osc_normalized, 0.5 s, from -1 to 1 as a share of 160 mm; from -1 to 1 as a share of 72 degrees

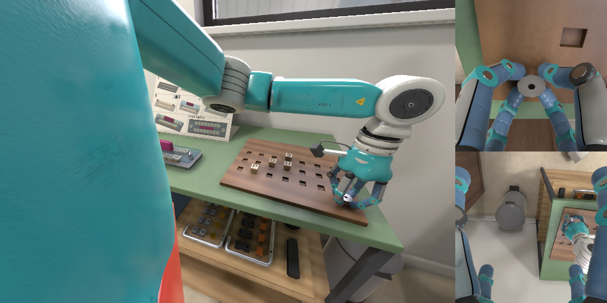R 450 -108 410, -1 0 -100, 0 100 0, 126, tips 0 -73 123, 72 0 123, 0 72 123, -72 0 123. L 477 157 28, 0 0 -100, 7 100 0, 22, tips 0 18 123, 17 0 124, 0 -18 124, -18 0 124. Base. Head 60 30. Camera 122 78 290, 43 75 -50, 87 -50 0

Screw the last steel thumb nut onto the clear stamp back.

[0.000, 0.000, 0.000, 0.000, 0.000, 0.000, -1.00, 0.000, 0.000, 0.000, 0.000, 0.000, 0.000, 0.000, 0.000, 0.000, 0.000, 0.000, 0.000, -0.004, 0.003, 0.093, 0.000, 0.000, 0.000, 0.91, 0.000, -0.026, -0.013, -0.042, 0.000, -0.026, 0.000, 0.048, -0.029, 0.046, 0.000, -0.028, 0.000, 0.000, 0.000, 0.000, 0.000]
